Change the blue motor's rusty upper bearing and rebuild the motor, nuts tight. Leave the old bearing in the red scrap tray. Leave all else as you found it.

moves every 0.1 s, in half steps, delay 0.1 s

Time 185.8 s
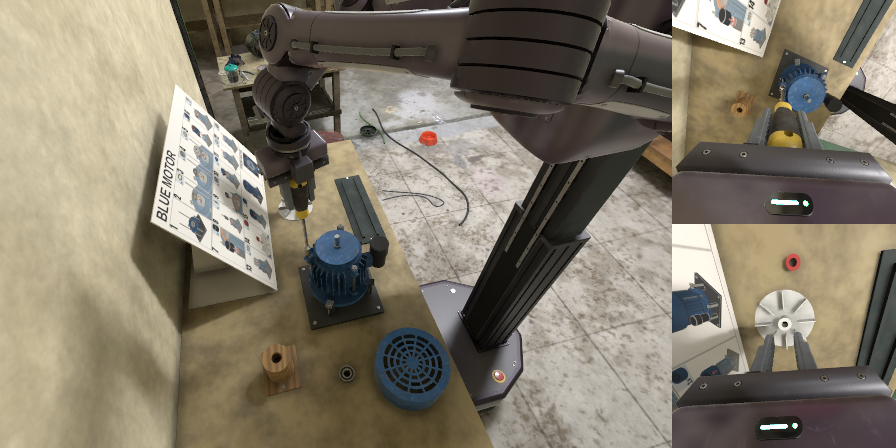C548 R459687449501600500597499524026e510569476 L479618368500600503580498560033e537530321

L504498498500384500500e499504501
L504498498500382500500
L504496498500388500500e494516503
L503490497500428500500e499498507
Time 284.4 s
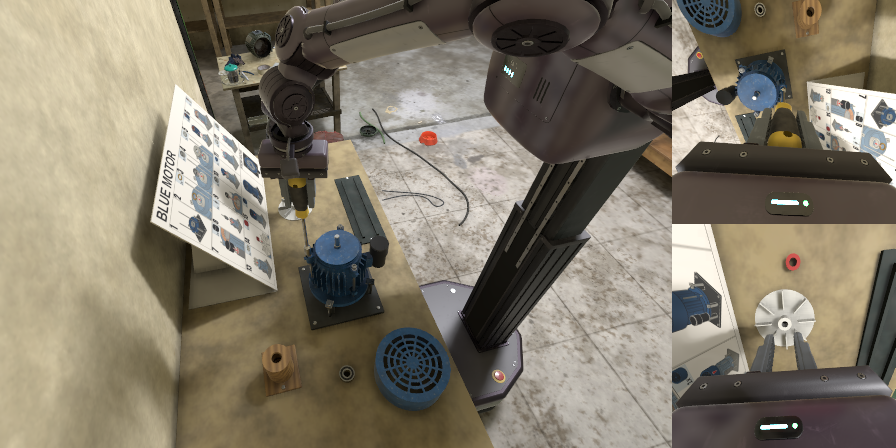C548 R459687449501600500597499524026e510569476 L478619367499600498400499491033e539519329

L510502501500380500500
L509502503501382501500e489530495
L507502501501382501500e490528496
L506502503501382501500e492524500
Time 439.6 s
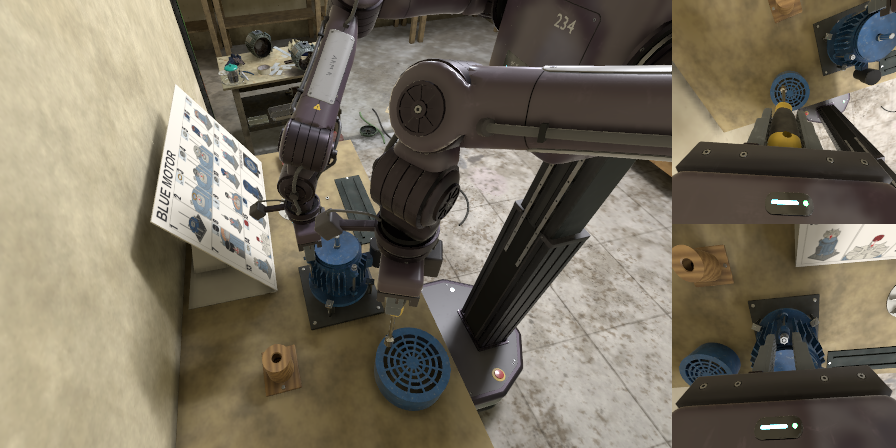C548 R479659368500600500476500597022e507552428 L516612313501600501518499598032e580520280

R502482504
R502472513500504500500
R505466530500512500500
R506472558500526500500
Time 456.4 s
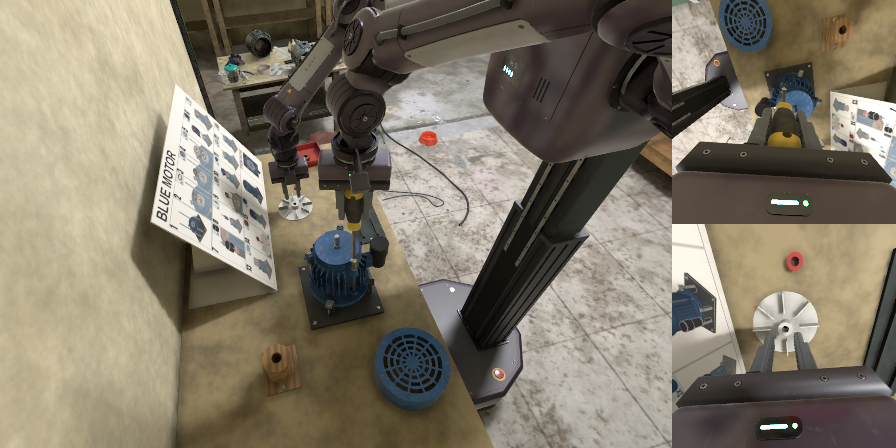C548 R459692449500600500597500524026e510572475 L504617358500600499400500494032e552512310

L507498501500390500500
L506498500499390501500e491524489
L506498500499392501500
L504498501501392501500e493516496
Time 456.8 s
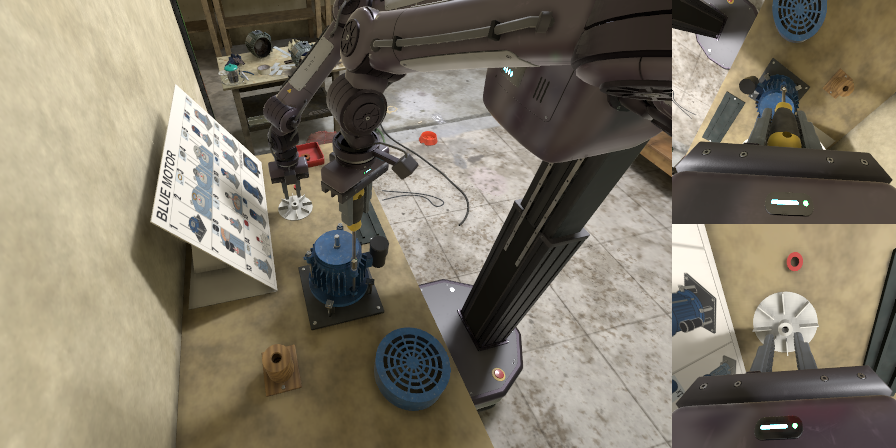C548 R459692449500600500597500524026e510572475 L504617358501600499430500429032e550518307

L503498503501390501500
L506500503500390500500e491520497
L504500501500392500500
L503498500500392500500e493516499
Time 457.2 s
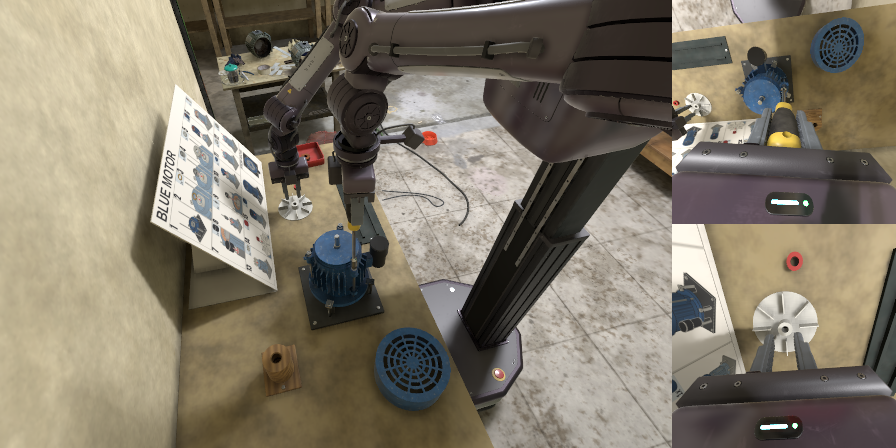C548 R459692449500600500597500524026e510572475 L505617359501600500505500400032e549522305

L501498501500392500500e494508503
L501498501500390500500e496498507
L501498501500390500500
L503498500500392500500e497500503
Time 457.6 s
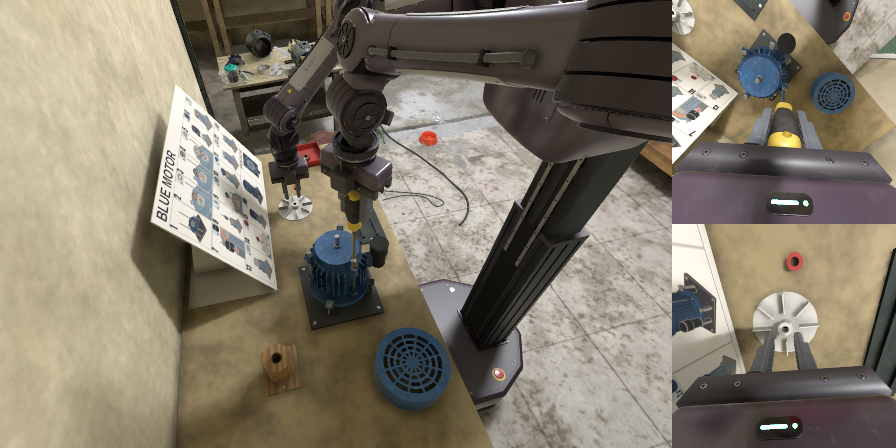C548 R459692449500600500597500524026e510572475 L504617359501600500577500436032e549523304

L501500499500390500500e497502503
L500498497500390500500e496506502
L500498497500390500500e497500503
L500496497500392500500
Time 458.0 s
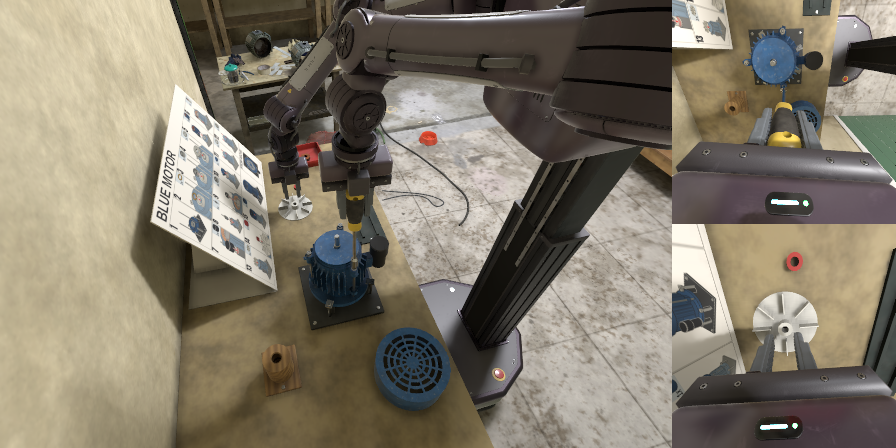C548 R459692449500600500597500524026e510572475 L504617359500600501599499514032e548524304

L503498497500392500500e499500504
L501500496500390500500e499498504
L501498496500390500500e497502503
L504498496500390500500e497502503
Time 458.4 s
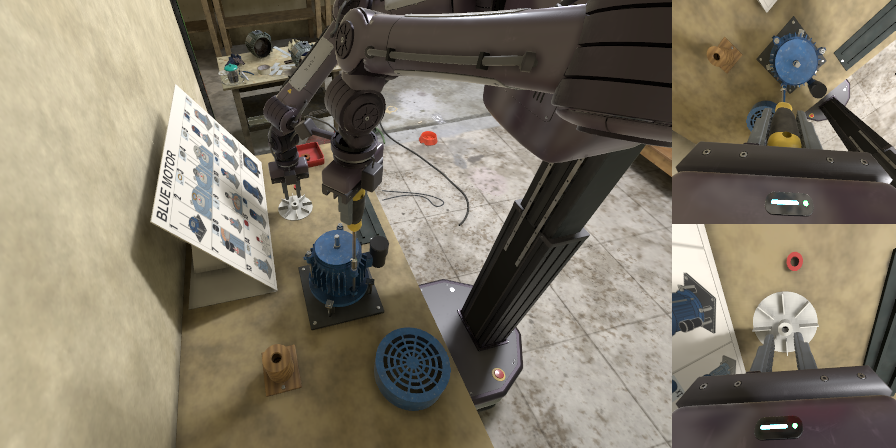C548 R459692449500600500597500524026e510572475 L503617359500600501557500582032e549524304

L504498496500398500500
L503504497500438500500
L503512497500486500500
L503510500500546500500e496494510
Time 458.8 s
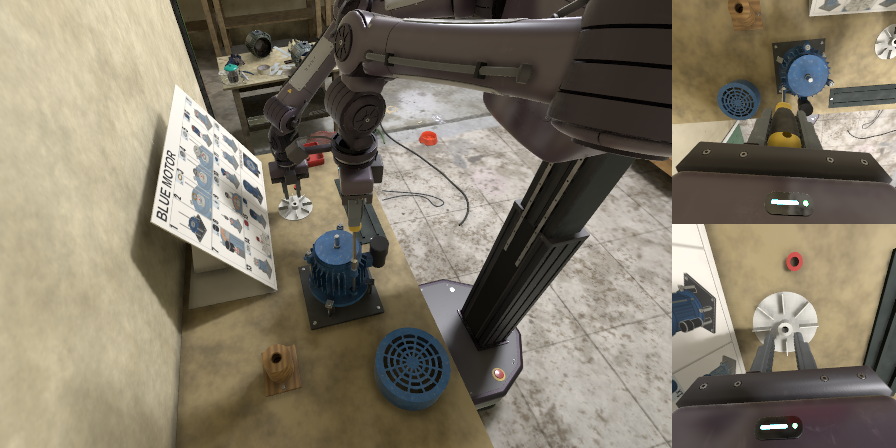C548 R459692449500600500597500524026e510572475 L503618358500600500492500600032e548526303

L504504501500594500500e500478514
L506504503501616501500
L504504501500620500500
L504504501500620500500
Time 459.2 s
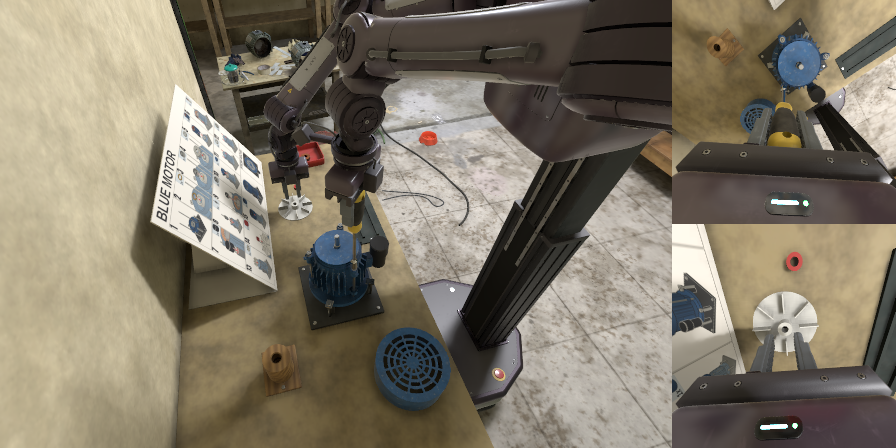C548 R459692449500600500597500524026e510572475 L503618359500600501556500583032e549522305

L506504500500620500500
L508504500501620501500
L507504498501620501500e505474518
L507504498501620501500
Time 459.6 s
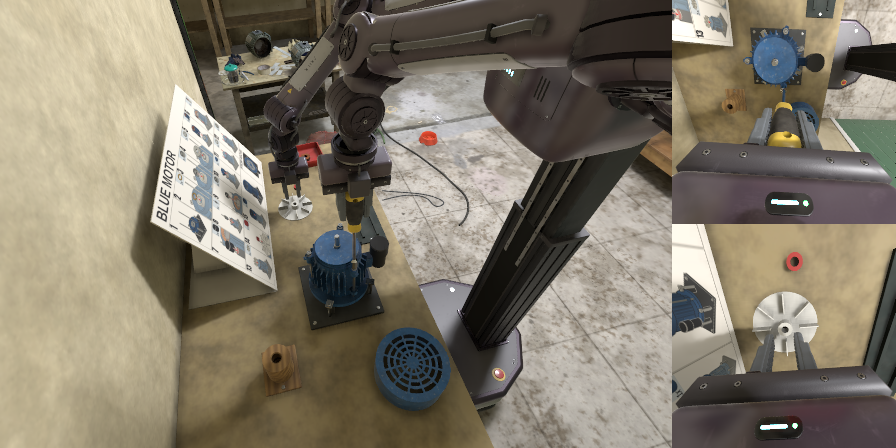C548 R459692449500600500597500524026e510572475 L504618359501600501600499508032e550518307

L507504498499620501500
L507504498499620501500e505474527
L505504494500620500500
L505504494501620501500e500490511
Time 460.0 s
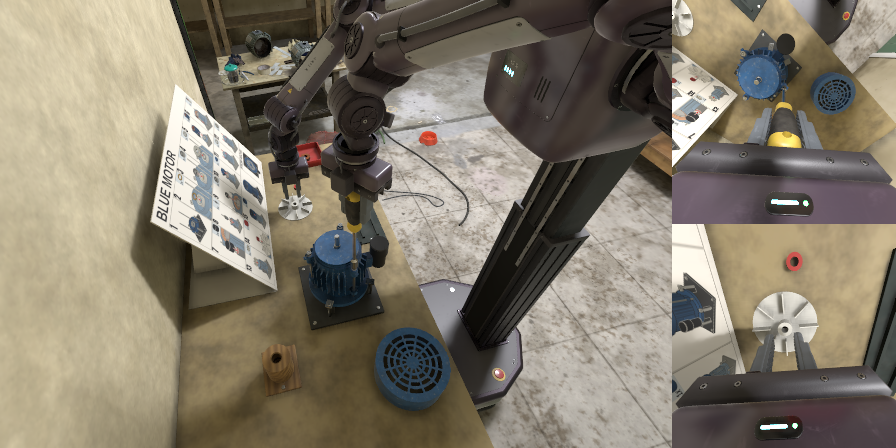C548 R459692449500600500597500524026e510572475 L504618359501600500569499427032e551512312

L505504494501620501500e496502502
L504504493501620501500e496504502
L503504494501620501500e497506500
L503504494500620503500e496506502
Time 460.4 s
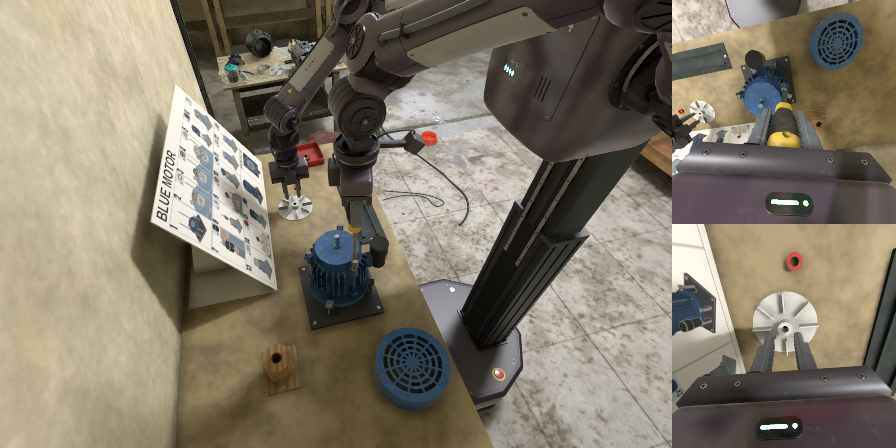C548 R459692449500600500597500524026e510572475 L505618359502600500497500400032e552510313

L501504496499620501500e496502504
L501504496500620500500e496500507
L500504494501620501500e496506502
L498504496501620501500e494508497
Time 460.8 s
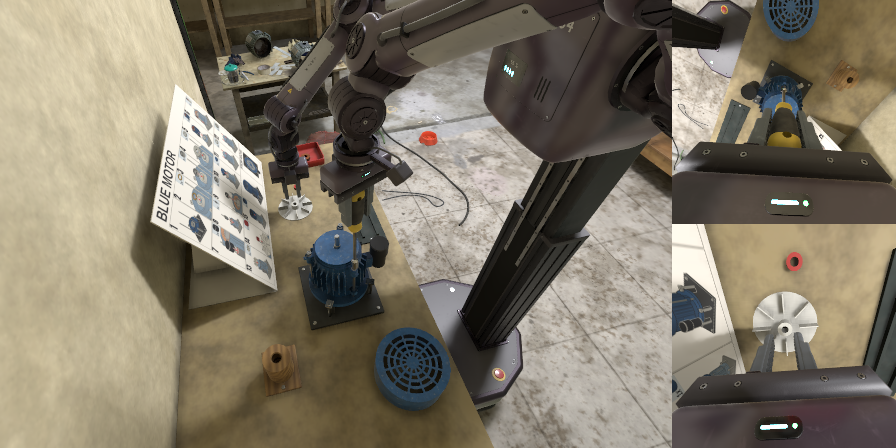C548 R459692449500600500597500524026e510572475 L504618358501600499414500449032e552509313

L500504497501620501500e494508500
L500504497501620501500e494510497
L500504500501620501500
L500504500501620501500
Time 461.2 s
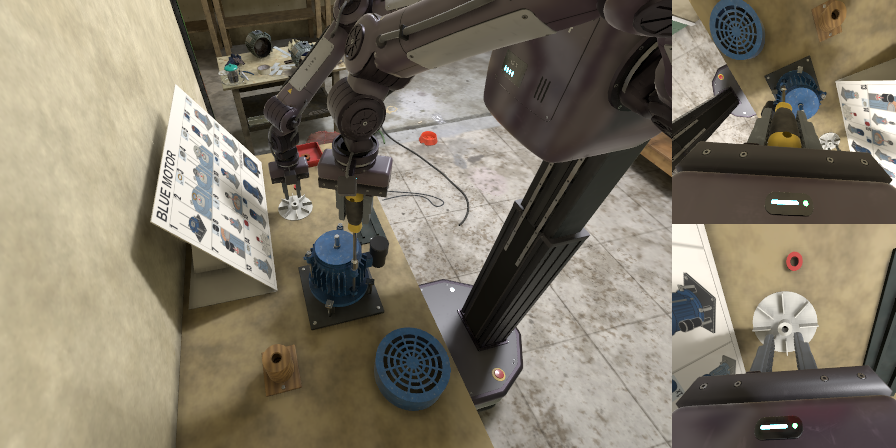C548 R459692449500600500597500524026e510572475 L504618358500600500406500535032e552510313

L501504501501612501500
L501504501499570501500
L503504500499526501500
hold
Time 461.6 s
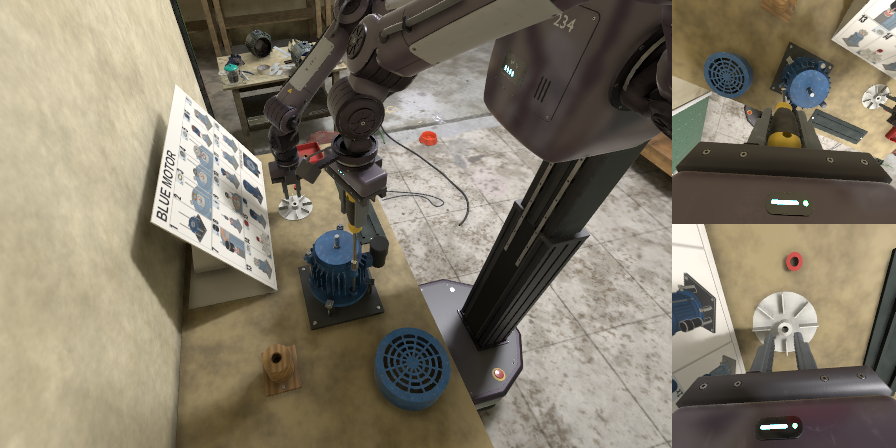C548 R459692449500600500597500524026e510572475 L503618358500600499445500584032e553506316

hold
L503500497
L503494497501492501500
L506492497501452501500
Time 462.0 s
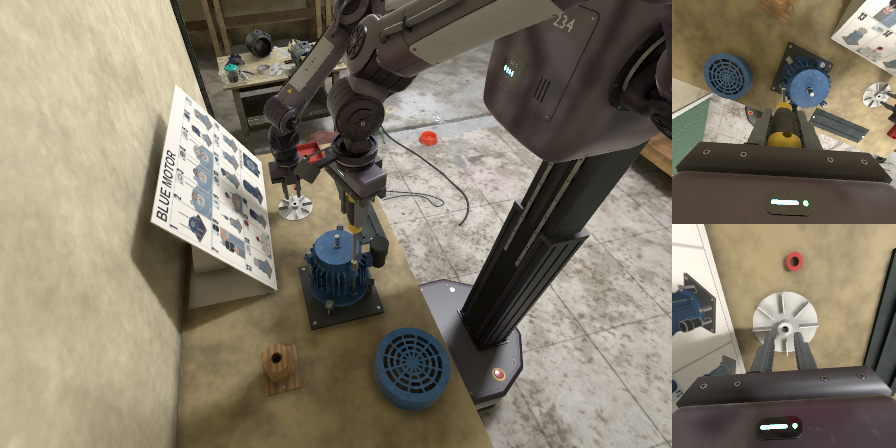C548 R459692449500600500597500524026e510572475 L503618358499600500445500584032e553506316

L507492498500408500500
L508494497500386500500
L506496497500382500500
L506498497500382500500
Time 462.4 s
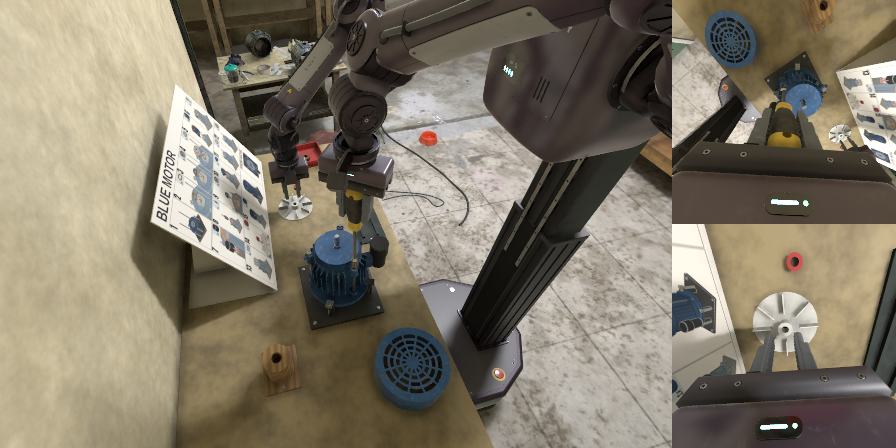C548 R459692449500600500597500524026e510572475 L504617358499600500408499540032e553510312

L506500500500382500500
L507500501500384500500e488526489
L507498501500384500500
L507498501500382500500
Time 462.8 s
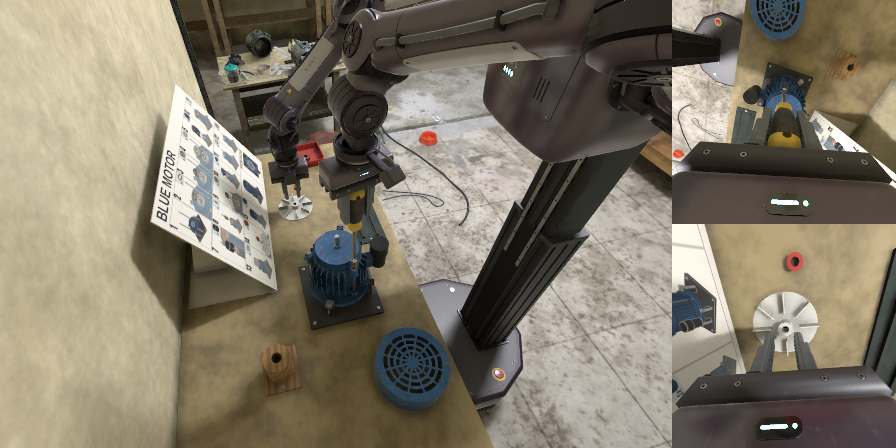C548 R459692449500600500597500524026e510572475 L504617358500600499411500454032e551516308

L506498500500382500500
L503498500500382500500e490524496
L504500501500382500500
L503500503500382500500e493512502
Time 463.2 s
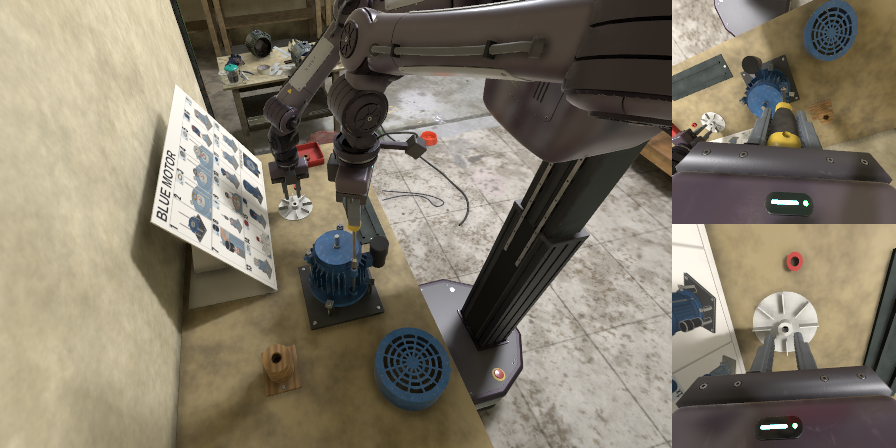C548 R459692449500600500597500524026e510572475 L505617358501600500491500400032e549521304

L503498503500382500500e495504506
L501498501499382499500e495504506
L501498501500384500500e496504504
L501498501500384500500e496506502
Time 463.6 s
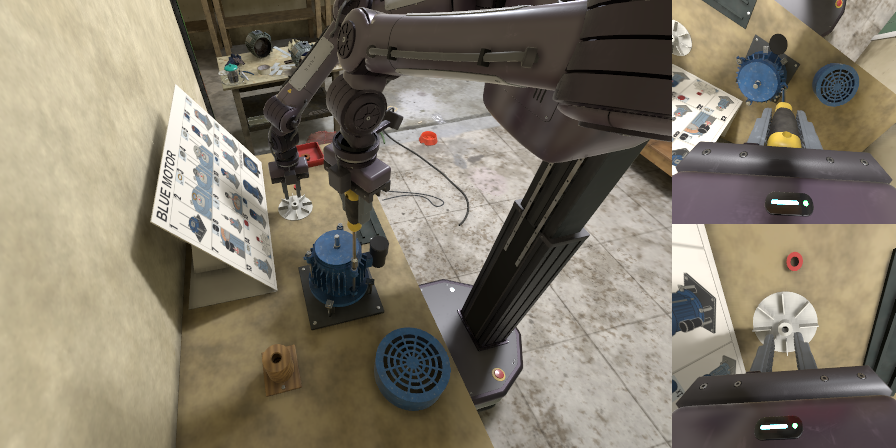C548 R459692449500600500597500524026e510572475 L504617359501600500572499431032e549523304

L500498500500382500500e496502504
L500500497500382500500
L500498497500382500500e497502503
L500498497500382500500e497498506
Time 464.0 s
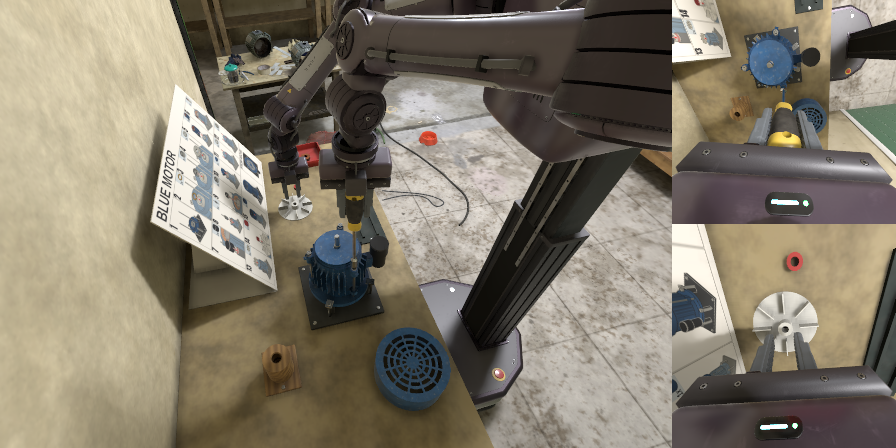C548 R459692449500600500597500524026e510572475 L504617359501600501599499513032e548524304

L500496497500382500500e497498506
L503498497500382500500e497504503
L501498496500382500500
L503500494500382500500e497506500
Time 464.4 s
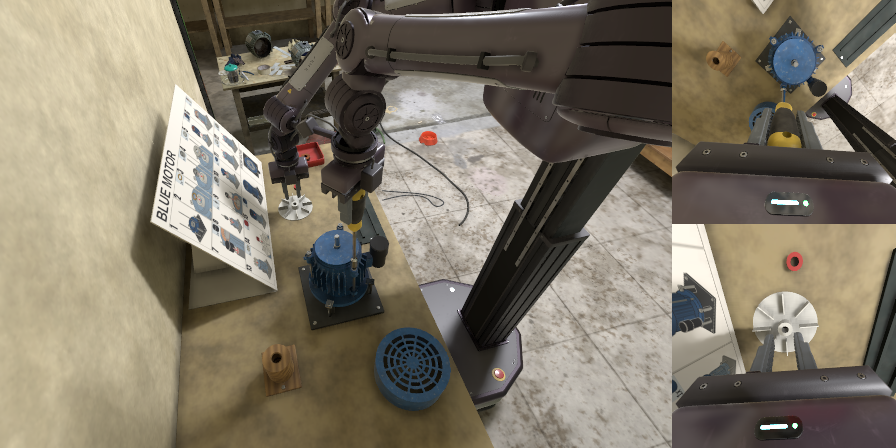C548 R459692449500600500597500524026e510572475 L503617359500600501552500585032e549524304

L503500494500390500500e499496504
L503504497500432500500
L503510500500484500500
L503508500500546500500
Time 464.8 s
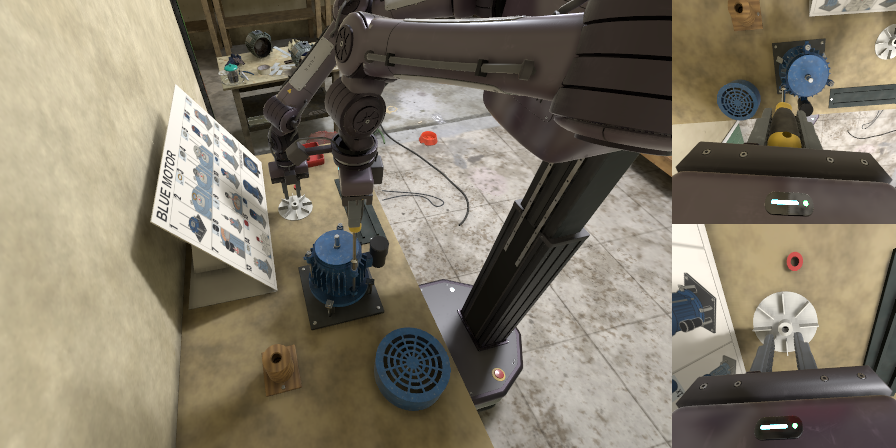C548 R459692449500600500597500524026e510572475 L503618358499600500491500600032e549525303

L504504501500594500500e500484511
L504504501501616501500
L506504500500620500500
L507504501500620500500
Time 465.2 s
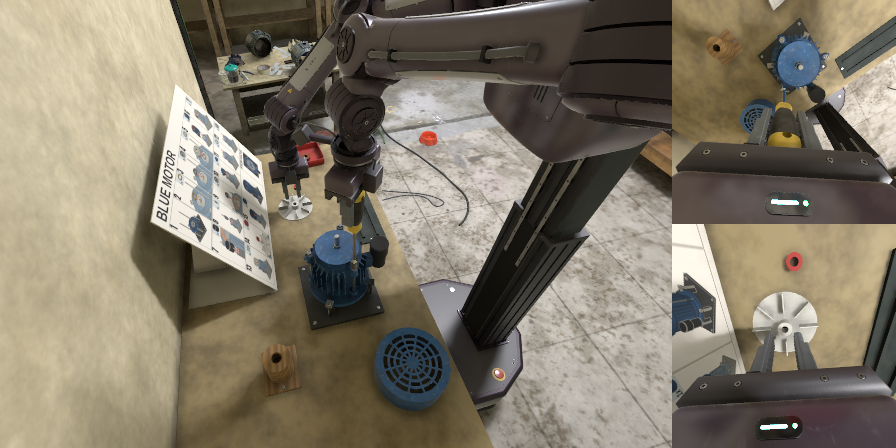C548 R459692449500600500597500524026e510572475 L503618359500600501556499583032e549522305

L506504500500620500500
L507504498500620500500
L507504498500620500500e503474520
L508504497501620501500
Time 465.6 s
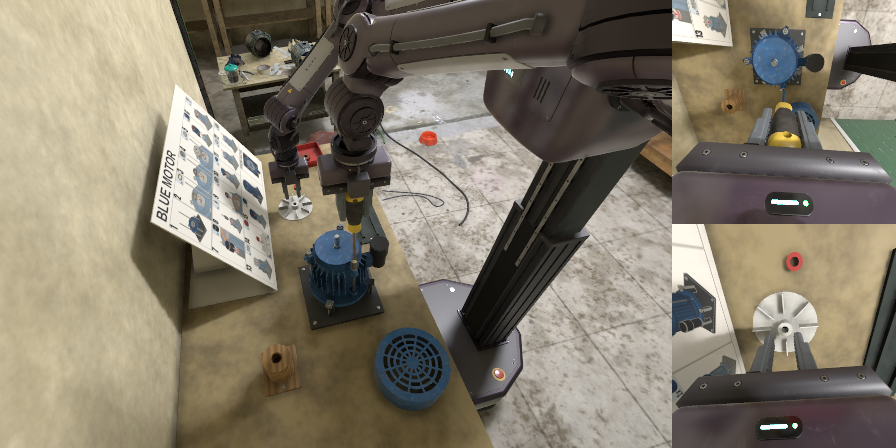C548 R459692449500600500597500524026e510572475 L504618359501600501600499508032e549518307

L508504497500620503500e505472524
L507504496499620501500e504472528
L504504496500620500500e502480524
L504504496500620500500e499492513
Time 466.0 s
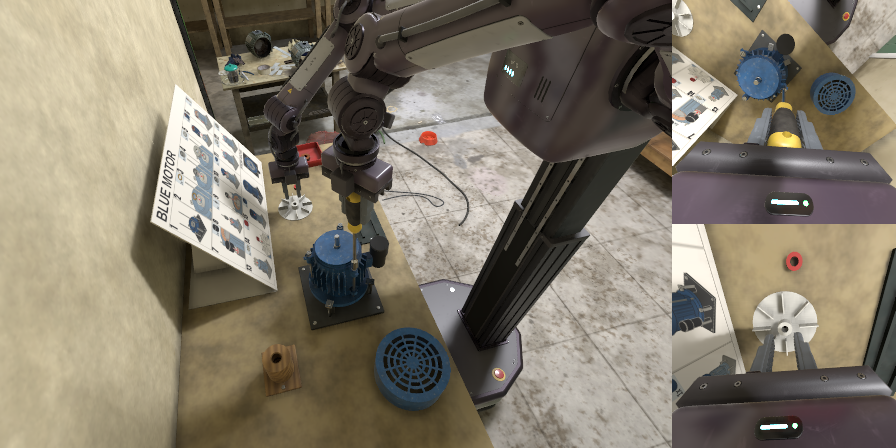C548 R459692449500600500597500524026e510572475 L505618359501600501576499435032e551511312

L505504494500620503500e496504502
L504504493501620501500e497502500
L503504494501620501500e497504500
L503504494501620501500e494510497
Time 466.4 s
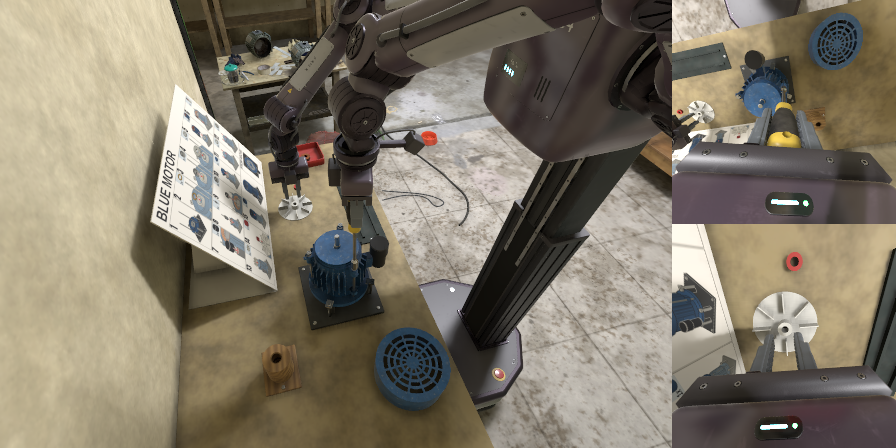C548 R459692449500600500597500524026e510572475 L505618359502600500486500401032e552510313

L501504496501620501500
L500504494501620501500e496504502
L500504497500620503500e496506502
L500504497501620501500e496512496
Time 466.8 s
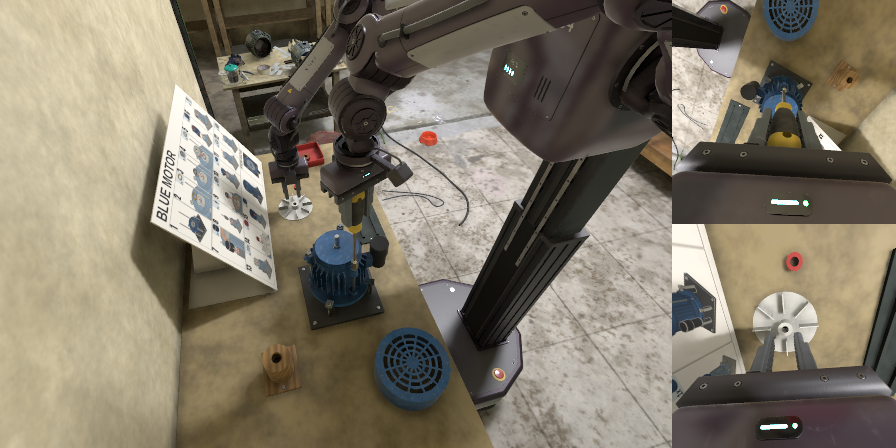C548 R459692449500600500597500524026e510572475 L504618358501600499414500449032e552509313

L500504497501620501500e496508499
L499504499501620501500e494508497
L500504500501620501500
L500504500501620501500
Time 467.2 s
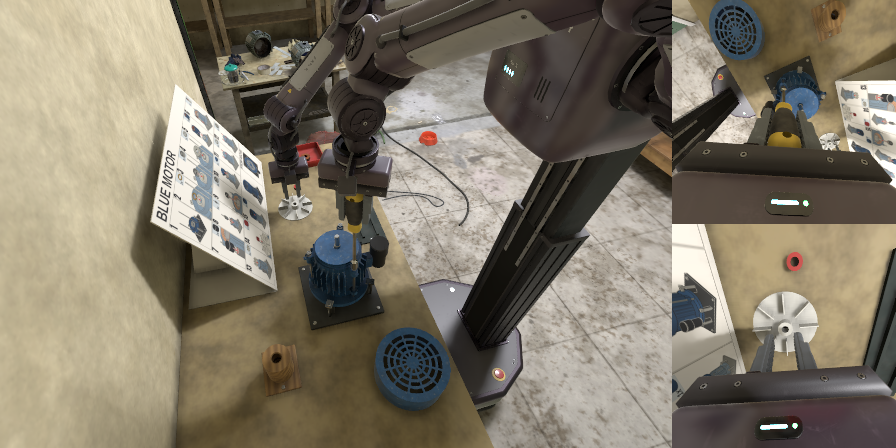C548 R459692449500600500597500524026e510572475 L504618358500600499406500535032e552510313

L501504501501612501500
L503504500499570501500
L503504500499526501500
hold
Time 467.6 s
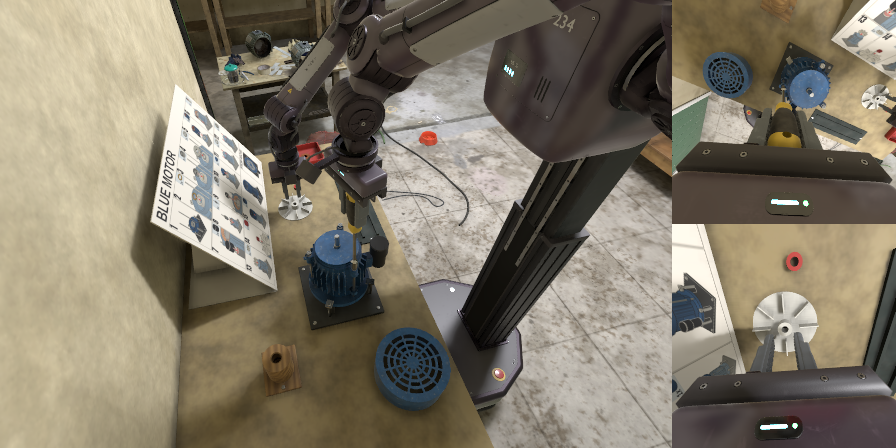C548 R459692449500600500597500524026e510572475 L503618358499600500445500584032e553506316

hold
L503500497
L503496497501494501500
L504492496501452501500
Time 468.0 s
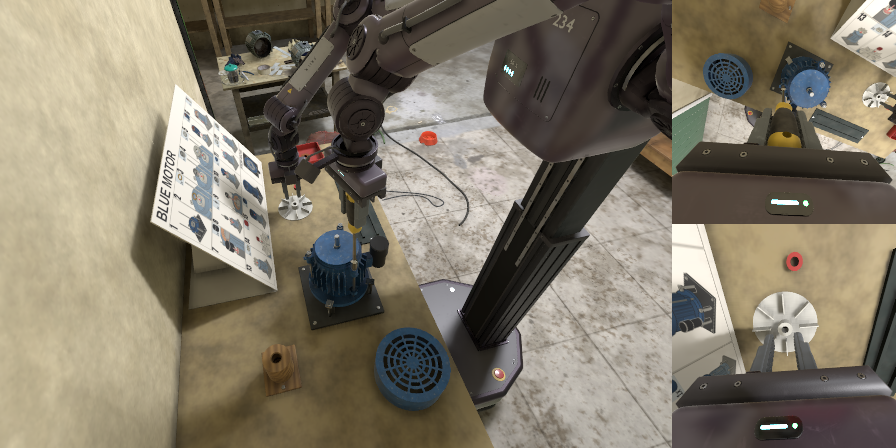C548 R459692449500600500597500524026e510572475 L503618358499600500445500584032e553506316

L507490496500406500500
L508494497500386500500
L507498498500382500500
L507498498500382500500
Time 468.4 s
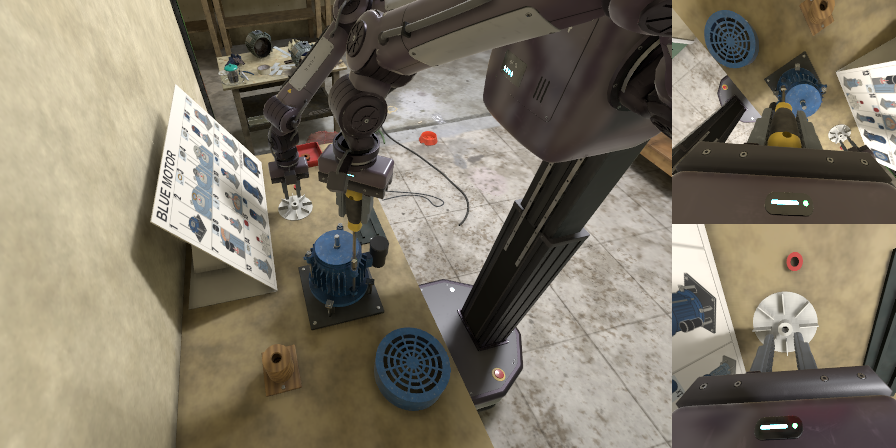C548 R459692449500600500597500524026e510572475 L504617358499600499404499530032e553510312

L506498500500384500500
L506500500500384500500e488526489
L506500500500382500500
L507498501500382500500
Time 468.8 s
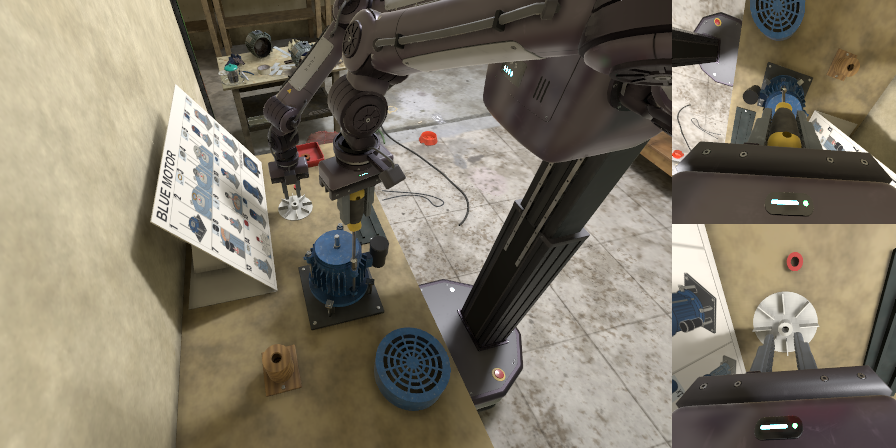C548 R459692449500600500597500524026e510572475 L504617358500600499417500444032e551516308

L506498500500382500500
L504498501500382500500e491524495
L504498501500382500500
L503498503499384501500e493516499
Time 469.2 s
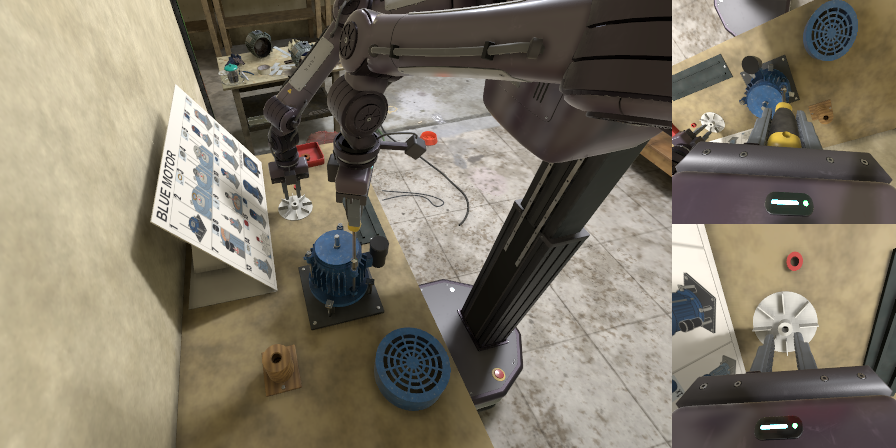C548 R459692449500600500597500524026e510572475 L505617359501600500492500400032e549522305

L503500503500384500500e494504503
L503500503500382500500
L501498501500382500500e496502504
L501498499500382500500
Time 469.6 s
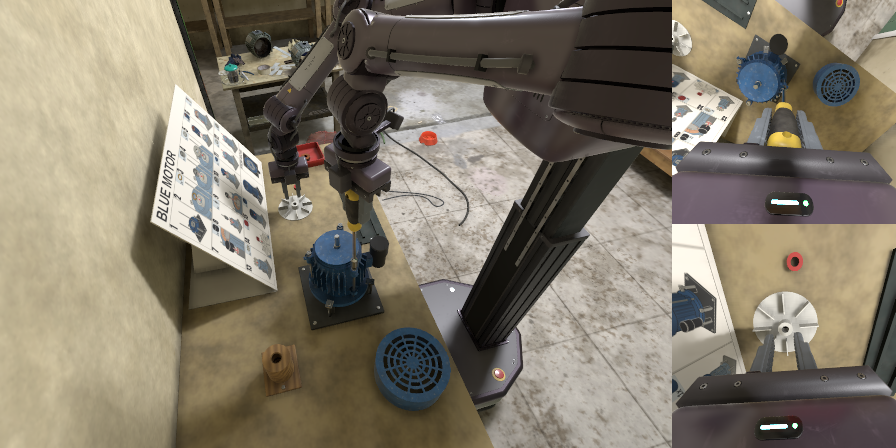C548 R459692449500600500597500524026e510572475 L505617359501600500572499431032e548524304

L500496500500382500500e499498504
L499498499500382500500e499498504
L499498499500384500500e497500503
L501500499500382500500e497504500
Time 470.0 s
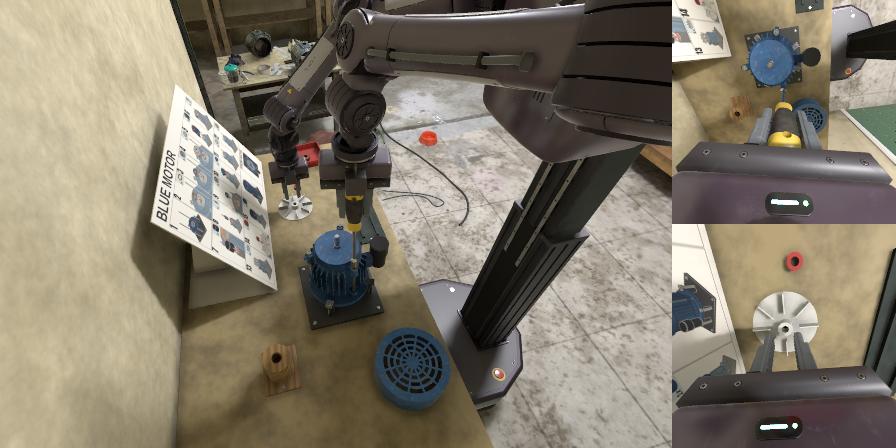C548 R459692449500600500597500524026e510572475 L504617359500600501599499513032e548524304

L501498496500382500500e497506500
L501498496500382500500e499502501
L500498494500382500500
L501498496500382500500
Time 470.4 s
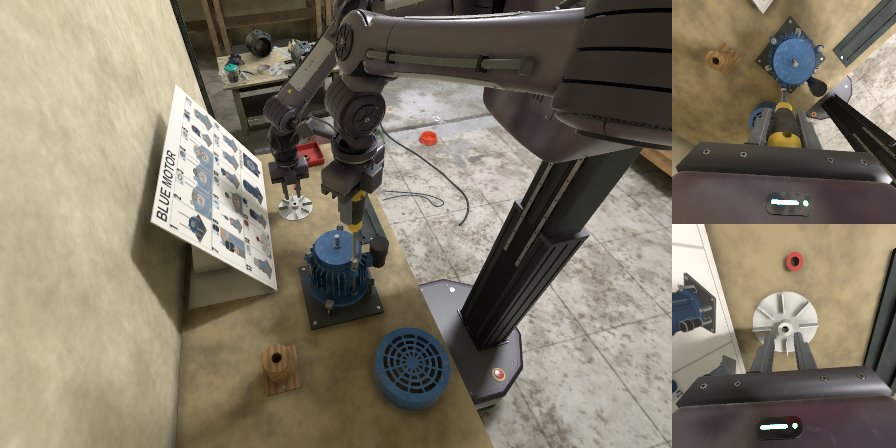C548 R459692449500600500597500524026e510572475 L503617359500600501552499585032e549524304

L504500496500390500500
L504506496500432500500
L504510498500484500500
L503508500500546500500
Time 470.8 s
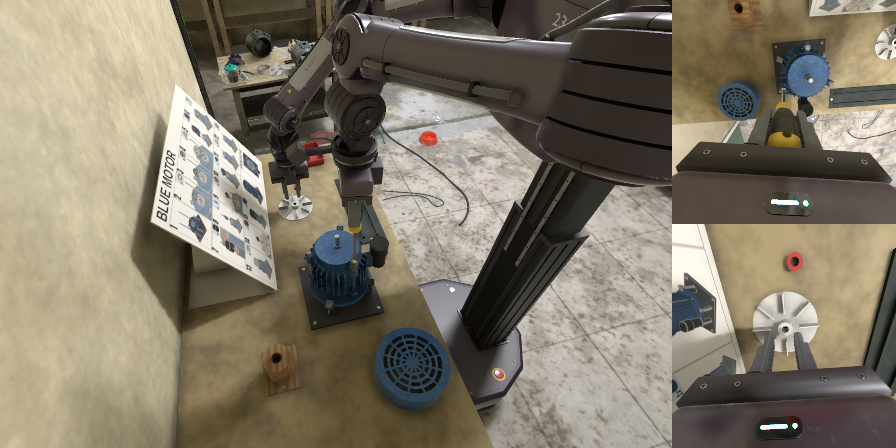C548 R459692449500600500597500524026e510572475 L503618358499600500492500600032e548529302

L504504501501594501500e500486508
L506504503501616501500
L506504503500620500500e499478516
L506504503500620500500
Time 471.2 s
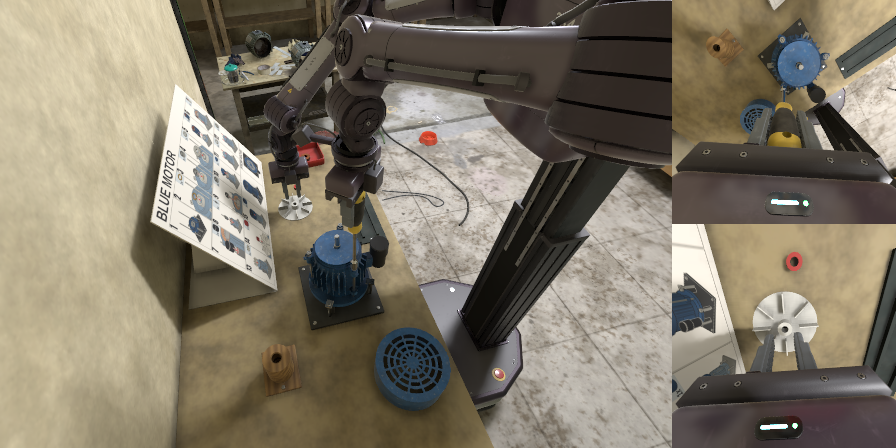C548 R459692449500600500597500524026e510572475 L503618359499600501556500583032e548527303

L507504501500620500500e500476517
L507504498500620500500
L507504498500620500500e502476518
L507504498500620500500
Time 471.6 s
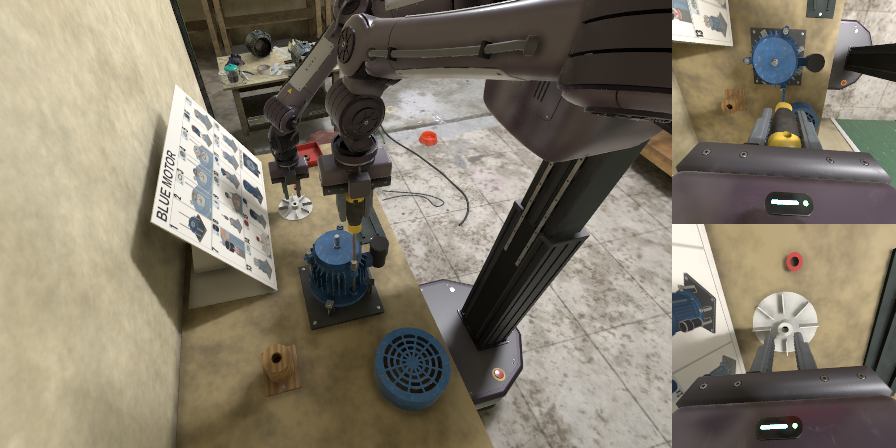C548 R459692449500600500597500524026e510572475 L504619359501600501598499519032e549521305

L508504497500620500500e503474523
L507504496500620500500e505472524
L507504496500620500500e505472524
L505504494500620500500e504474525
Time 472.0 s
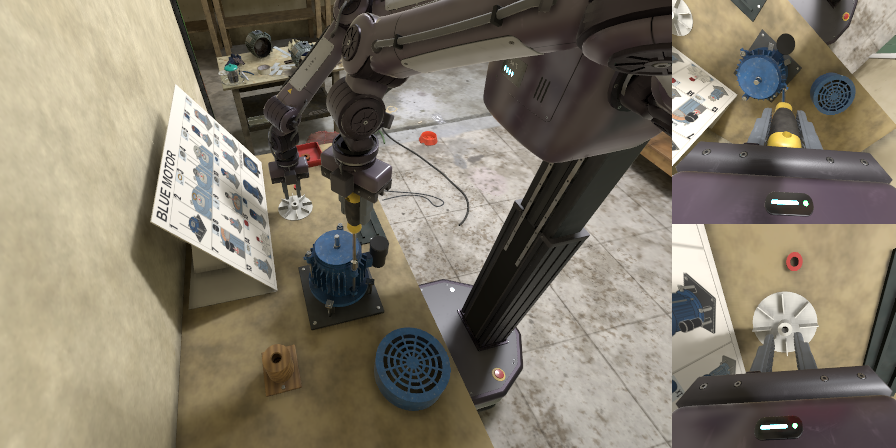C548 R459692449500600500597500524026e510572475 L504619359502600500569499428032e550515309

L505504494500620500500e502480521
L504504493501620501500e500492511
L504504493500620503500e497502503
L503504494500620503500e496504502
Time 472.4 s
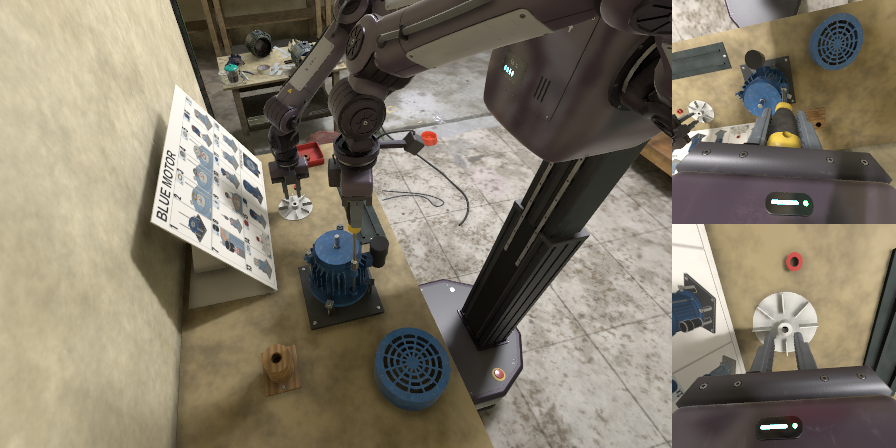C548 R459692449500600500597500524026e510572475 L505619359502600500498500400032e552510313

L500504494500620500500e494506500
L500504494500620500500e494506503
L500504494501620501500e497502503
L500504497500620503500e497500506
